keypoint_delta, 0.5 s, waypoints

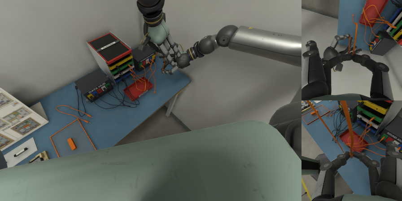R 75 456 449, -78 63 -2, -3 0 100, 3, tips 0 -12 144, 23 87 141, 0 9 146, -23 84 142. L 36 317 420, 18 95 24, -80 0 61, 0, tips 0 10 129, 23 -89 140, 0 -6 132, -23 -88 141. Base. Camera 659, 0 88 48, 100 0 0

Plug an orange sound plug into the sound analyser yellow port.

R495464498509511504509511495t500514493i500499501m500478488r500494503 L441542491497501498497501497t500495497i500500500m500510494r500498498 B500500500
